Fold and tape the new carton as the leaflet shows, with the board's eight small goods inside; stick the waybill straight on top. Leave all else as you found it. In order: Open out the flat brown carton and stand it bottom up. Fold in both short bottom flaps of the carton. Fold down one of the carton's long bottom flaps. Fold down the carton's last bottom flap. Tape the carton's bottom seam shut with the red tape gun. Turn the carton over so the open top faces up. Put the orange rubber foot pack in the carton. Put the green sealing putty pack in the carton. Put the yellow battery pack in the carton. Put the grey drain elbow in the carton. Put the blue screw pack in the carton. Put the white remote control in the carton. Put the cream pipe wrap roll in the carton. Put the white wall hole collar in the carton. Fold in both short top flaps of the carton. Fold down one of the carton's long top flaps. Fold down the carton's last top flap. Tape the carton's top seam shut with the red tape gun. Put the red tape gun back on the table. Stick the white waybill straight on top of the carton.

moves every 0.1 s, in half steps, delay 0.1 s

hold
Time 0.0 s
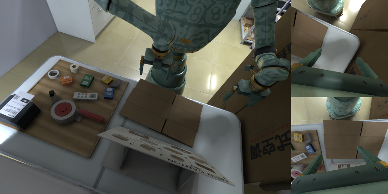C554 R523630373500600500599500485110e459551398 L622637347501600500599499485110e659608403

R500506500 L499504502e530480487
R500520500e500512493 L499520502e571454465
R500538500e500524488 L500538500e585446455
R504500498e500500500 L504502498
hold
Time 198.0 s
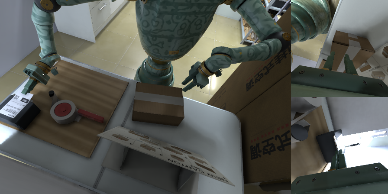C554 R377657354470526408492403476000e415572410 L562640368463593502495500400031e649581394

R501442503e495444518 L501442503e495442511
R500446500e495446516 L500446500e496444509
R501452498e497454512 L500452500e494452508
R500458500e498460511 L500460500e494458508
R500460500e498462511 L500462500e494460508
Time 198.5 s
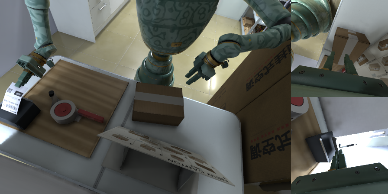C554 R377643354470526408492403475000e413558414 L562626368463593502495500400031e648567397

R500464500e498466511 L500464500e496462509
R502472501e500474512 L500472500e495468511
Re501488510 Le494482508
hold
R500502500
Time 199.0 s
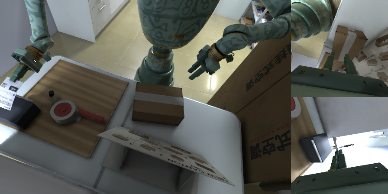C554 R377637354470526408492403475000e413553416 L562620368463593502495500400031e647561399

hold
L502498501500500500500
R502498501500498500500
R513498502500496500500 L500508500
R531498501500490500500 L498518499
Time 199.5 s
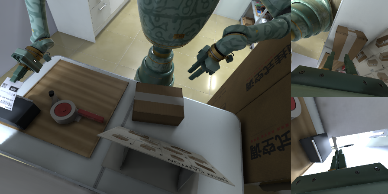C554 R377637354471526408492403475000e413553416 L562620368463593502495500400031e647562399

R560496504502482501500 L498528499
R587496507502474501500 L498536499
R612494509502466501500 L497540498500502500500
R629494508502460501500 L498540496
R636494508502458501500 L498540496
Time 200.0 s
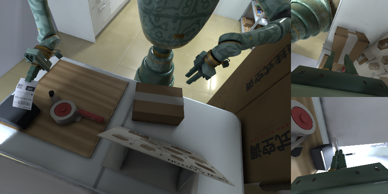C554 R398636356491527404499404473000e413548416 L561629368463593503494500400031e644567400

R637494511502458501500 L499540497
R638494512502458501500 L497540498499500502500
R638494512502456501500 L497538498
R638494512503456499500 L499530497
R637494514503456499500 L499522497
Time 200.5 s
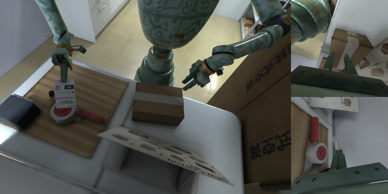C554 R433634359526529408510404473000e413546416 L561640367462593503494500400031e642573401

R639494515502456501500 L500512500
R638496517502454501500
R636496515502452501500
R636498515502450501500
R633498516503450499500
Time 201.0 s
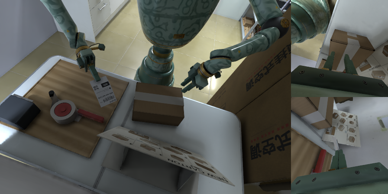C554 R469633362559531425521405478000e413549415 L561642367463593502494500400031e642574401

R628500517504450501500
R626500516503448502500
R626500516503446502500 L500500500
R625502518503446502500e521546464
R619504516503448502500
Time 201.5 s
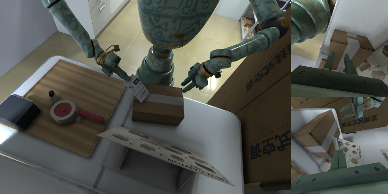C554 R502633367586532460530405487000e416560410 L561642367463593502494500400031e641575401

R605502514502452504500
R588502512502460504500e539522430
R561502509502472501500e534508438
R537500505502482501500
R517500504
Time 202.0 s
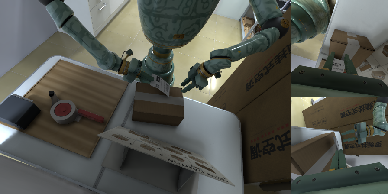C554 R525634370594534493534406497000e425565396 L561642366463593502494500400031e642575401

hold
hold
hold
R501510498 L490502501501502496500
R501524498e513510487 L479508503499502490500
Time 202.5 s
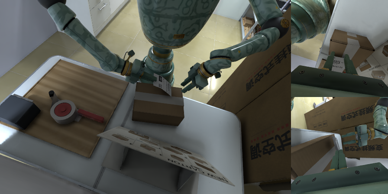C554 R526634370594535494534406497000e426566395 L561642366463593502494500400031e641575401

R498538499e518516483 L465514503498500484500
R494544498e519520486 L457516503498500482500
R491546499e518520488 L455518504499500480500
R490544501e517518489 L455516504499500480500
R490536501e514516493 L462514504498500484500
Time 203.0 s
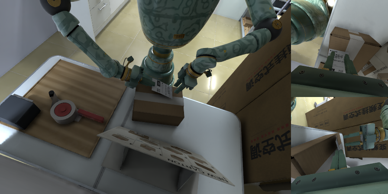C554 R525645370594534494534406497000e431571391 L551647367477597502493501400031e625574394

R492528502 L472508503498500489500
L486504503497500493500
R501504503 L496500502499500497500
hold
hold
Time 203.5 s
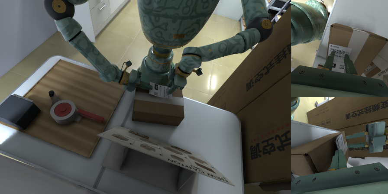C554 R524650370594534494534406497000e432573391 L546648367485599501493500400031e618574392

L500506500
L502514501
L503522502
L503524502
L502522501
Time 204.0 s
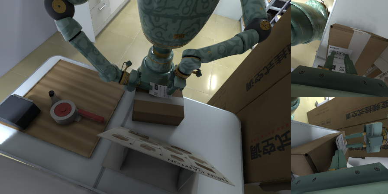C554 R524650370594535494534406497000e432572391 L546652367484599501493500400031e618576394

R501498503500500500510 L500516500
R499498502500500500508
R498496499
R498494499500498500506
R498494499
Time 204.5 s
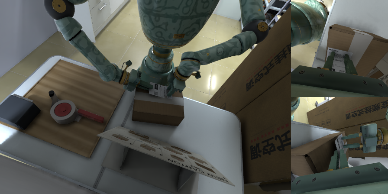C554 R524649370594535494534406497006e432572391 L546654367484599501493500400031e617577394

R498496499
R496498499
R490498501e497492498
R480498501e494488498
R461498501e487484506
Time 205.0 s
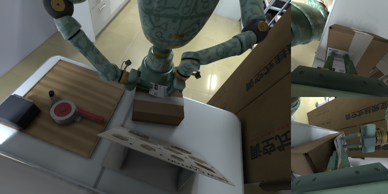C554 R522649370594535494534406498012e431570391 L546654367485599501493500400031e617577394

R443498503e480480516
R429498506e477480521
R425500505500500500503e477480521
R435512505e487492513
R455524504500500500491
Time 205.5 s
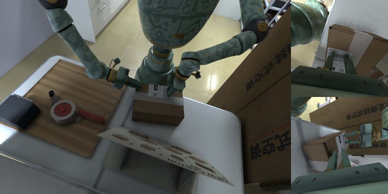C554 R506649371594535494535406498015e425566395 L546654367485599501493500400031e618577394

R477540502
R496550499500500500495
R507548497
R511536498
R513520499
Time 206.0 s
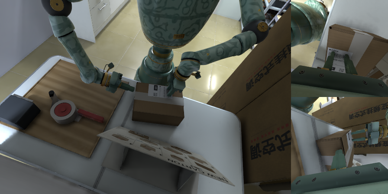C554 R502659371594534494534406498000e431574393 L546654367485599501493500400031e618577394

R513508499
R513504499500500500500
hold
hold
L490508501
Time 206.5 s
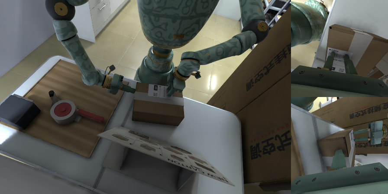C554 R503661371594534494534406498000e431575393 L546654367485599501493500400031e617577394

L480508501
L469508503
L461506505
L456506505
L457506503
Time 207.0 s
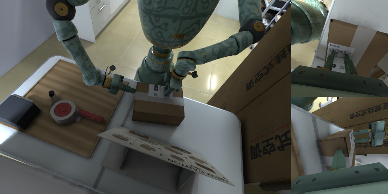C554 R504661371594534494534406498000e431575393 L541654368486599501494500400031e611577393

L459506504
L458506506
L458506506
L457506503
L460506502
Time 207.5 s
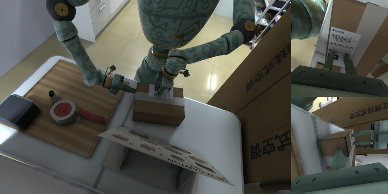C554 R504661371594534494534406498000e431575393 L531654368486599501494500400031e602578393

L459506504
L459506504
L457506503
L463506502
L472506503
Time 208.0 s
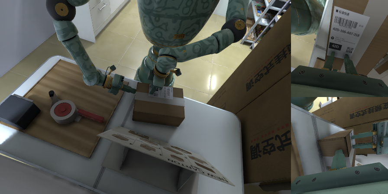C554 R504661371594534494534406498000e431575393 L522654369486599501494500400031e592578395

L482506502
hold
hold
hold
R494500501 L500496500
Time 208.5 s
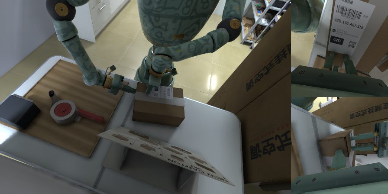C554 R504661371594534494534406498000e431575393 L519654369485599501493500400031e591578395

R480500501500500500516 L500484500
R459494504 L504464498
R443484506500500500540 L512448500500500500516
R433472506500500500540 L530436498
R433464506500500500523 L545432496500500500526e558456474
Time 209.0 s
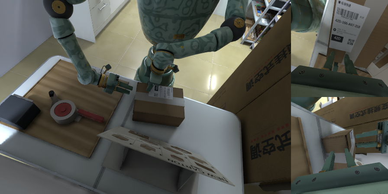C554 R494659372594534494534406498056e427571396 L520646369484599501493500400047e596574392

R448470506 L555432496
R467480502 L560434496500500500513
R484492502 L557438497
L550446497503500499504
L535462497
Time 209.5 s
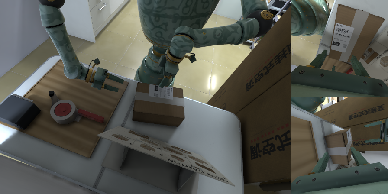C554 R484654373594534494534406498070e424566399 L534628368484599500494499400080e613563387

L523476498
hold
hold
hold
R500498500
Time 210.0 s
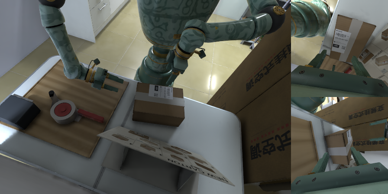C554 R484654373594534494534406498070e424566399 L538624368484599502494501400080e615561387

hold
hold
hold
hold
hold
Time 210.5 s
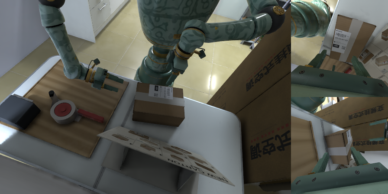C554 R484654373594534494534406498070e424566399 L538624368484599502494501400080e615561387

hold
